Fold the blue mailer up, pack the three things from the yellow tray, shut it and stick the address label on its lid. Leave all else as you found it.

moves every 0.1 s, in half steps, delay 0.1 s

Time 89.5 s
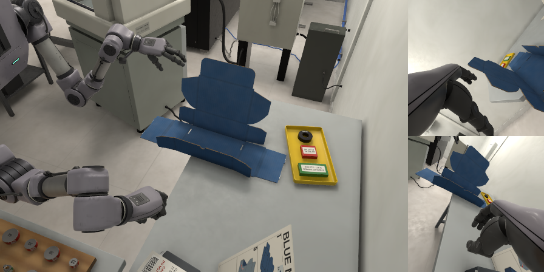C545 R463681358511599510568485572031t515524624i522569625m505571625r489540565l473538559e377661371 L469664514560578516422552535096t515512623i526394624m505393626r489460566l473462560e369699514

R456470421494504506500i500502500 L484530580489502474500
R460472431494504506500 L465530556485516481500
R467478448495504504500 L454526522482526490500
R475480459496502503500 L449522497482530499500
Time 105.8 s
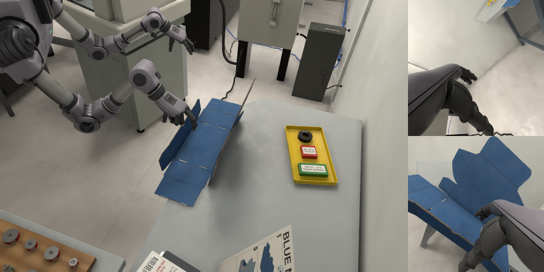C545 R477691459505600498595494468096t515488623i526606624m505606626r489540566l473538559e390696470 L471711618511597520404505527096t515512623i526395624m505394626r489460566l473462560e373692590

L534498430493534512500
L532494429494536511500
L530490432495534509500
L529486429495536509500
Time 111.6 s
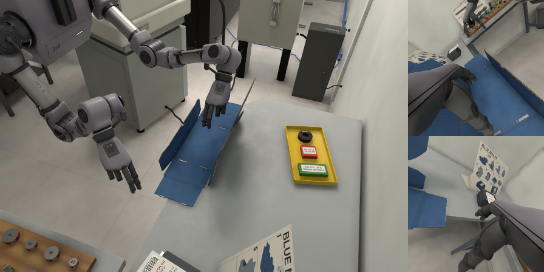C545 R440691398503600495558494419096t515488623i526606624m505606626r489540566l473538559e375696458 L508694473500600498538502592096t515512623i526395624m505394626r489460566l473462560e450660527

R501516494495468504500 L499496502
R500516491495464504500
R504514493496464503500
R505512496496462503500
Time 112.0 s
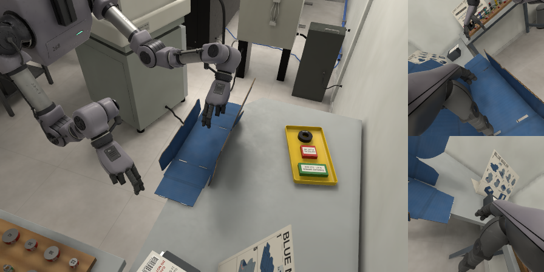C545 R440694397501600493575494434096t515488623i526606624m505606626r489540566l473538559e371697454 L508693473500600498538502592096t515512623i526395624m505394626r489460566l473462560e450660527

R504508497495464502500
R502504501496464500500
R501504503496464498500
R502500505496464498500 L502498501
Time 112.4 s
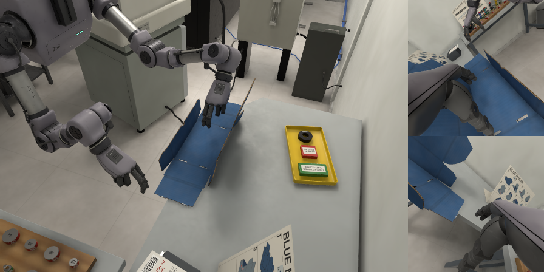C545 R441696397503599490590494458096t515488623i526606624m505606626r489540566l473538559e364697446 L508693473500600498538502592096t515512623i526395624m505394626r489460566l473462560e450660527

R501498510496464498500
R501496514497464496500
R501494519497464496500 L501500503
R500492521496464495500
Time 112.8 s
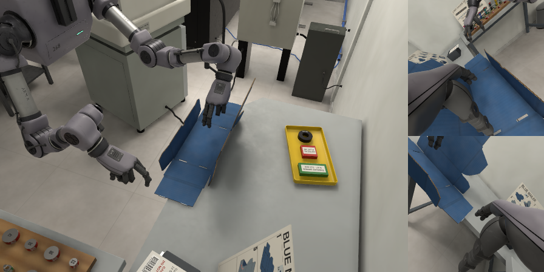C545 R441695399507599488598491485096t515488623i526606624m505606626r489540566l473538559e358696440 L509693473500600498538502592096t515512623i526395624m505394626r489460566l473462560e450660527

R499492522496464495500
R499492527496464498500
R498494529496464498500
R499496531496464498500 L501498503
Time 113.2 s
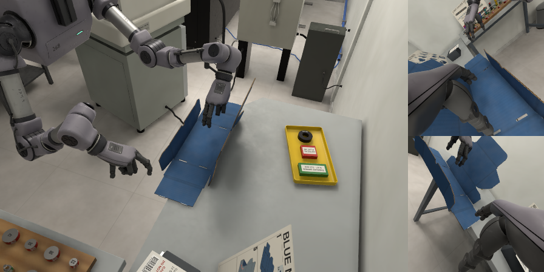C545 R442694405513598487599489513096t515488623i526606624m505606626r489540566l473538559e353695435 L509693473499600498538502592096t515512623i526395624m505394626r489460566l473462560e450660527

R497500530496462500500
R499502531496462500500 L501500503500498500500
R500506530494464499500
R499510527493464501500 L502500501
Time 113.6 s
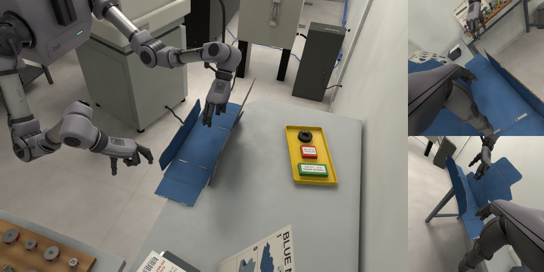C545 R441694412517598487590490541096t515488623i526606624m505606626r489540566l473538559e352694432 L509693474500600498538502593096t515512623i526395624m505394626r489460566l473462560e450660527

R499512527493464501500
R502514526493464501500
R502518526493464501500
R502520526493464501500 L501500503
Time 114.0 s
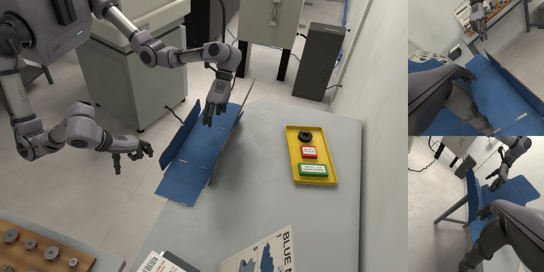C545 R441696417520597487578493562096t515488623i526606624m505606626r489540566l473538559e354695434 L509693474500600498537502593096t515512623i526395624m505394626r489460566l473462560e450660527

R503520524494464499500
R504522525494464499500
R504524525494464499500 L500498500
R504524525496464498500
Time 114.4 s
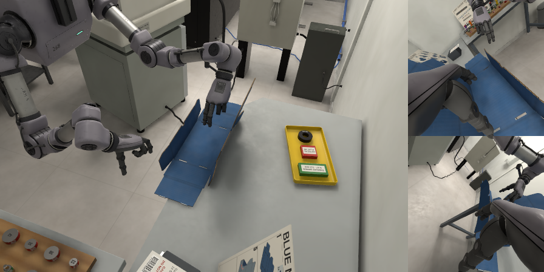C545 R442702423525596488554497584096t515488623i526606624m505606626r489540566l473538559e358695438 L509693474500600498538502593096t515512623i526395624m505394626r489460566l473462560e450660527

R505522523496466498500
R503514515498480499500
R502504505500494500500
hold
